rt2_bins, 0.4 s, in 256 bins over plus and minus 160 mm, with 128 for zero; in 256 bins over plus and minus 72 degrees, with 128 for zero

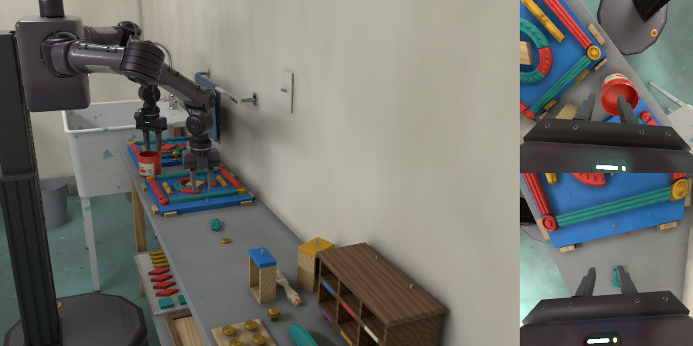R 438 -286 106, 0 0 -100, 99 -11 0, 39. L 352 138 120, 0 0 -100, -72 69 0, 40. Base. Camera 88 -1805 719, 32 88 -34, 94 -33 0

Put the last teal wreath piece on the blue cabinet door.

0 145 75 95 128 128 117 164 128 127 128 128 128 128 162 128 128 128
